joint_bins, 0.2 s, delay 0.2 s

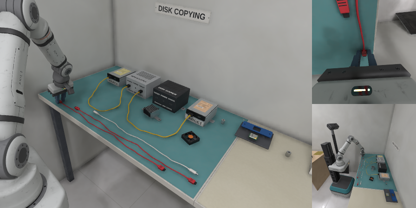R joints -47 36 108 36 28 -81, 401 448 17, -5 34 -94, -99 -12 1, 21. Torso joints 409. Base. Camera 44 -546 637, 63 56 -54, 70 -72 7

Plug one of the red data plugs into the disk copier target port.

128 128 128 128 128 128 0 128 128 128 128
